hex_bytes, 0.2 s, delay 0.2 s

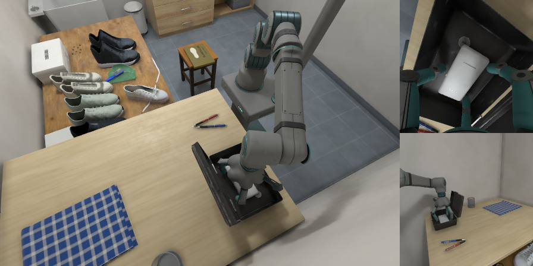R 147 696 195, 0 100 0, -91 0 -41, 107, tips 0 -63 179, 55 31 179, -55 31 179. Camera 723, 0 87 50, 100 0 0

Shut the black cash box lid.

7D48715E07468027FE7498007A58018538358007B5832800
